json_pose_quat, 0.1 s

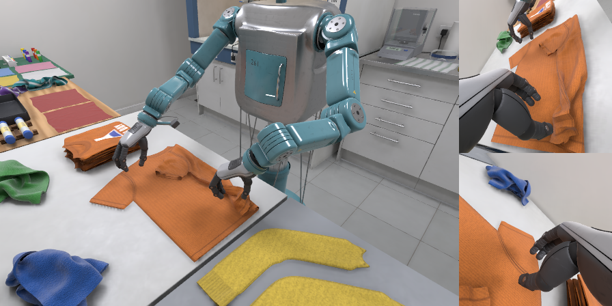R 687 -62 876, 20 2 -98, 98 8 20, 40, tips 15 19 125, 22 75 125, 4 75 125. L 559 266 884, -9 -5 -99, -55 83 1, 45, tips 15 -16 125, 21 -76 125, 4 -77 126. Base. Camera 941 654 1364, -58 -61 -54, -72 69 0
{"right": {"position": [0.687, -0.062, 0.876], "rotation": [0.068, 0.674, 0.732, 0.075], "gripper": 0.040, "thumb": [0.015, 0.019, 0.125], "index": [0.022, 0.075, 0.125], "middle": [0.004, 0.075, 0.125]}, "left": {"position": [0.559, 0.266, 0.884], "rotation": [0.052, 0.289, -0.956, 0.012], "gripper": 0.045, "thumb": [0.015, -0.016, 0.125], "index": [0.021, -0.076, 0.125], "middle": [0.004, -0.077, 0.126]}, "base": [0.000, 0.000, 0.000]}

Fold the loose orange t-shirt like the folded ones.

{"right": {"gripper": 0.041, "index": [0.021, 0.075, 0.125], "middle": [0.004, 0.074, 0.126]}, "left": {"position": [0.562, 0.266, 0.889], "rotation": [0.028, 0.343, -0.939, 0.012], "gripper": 0.046}}
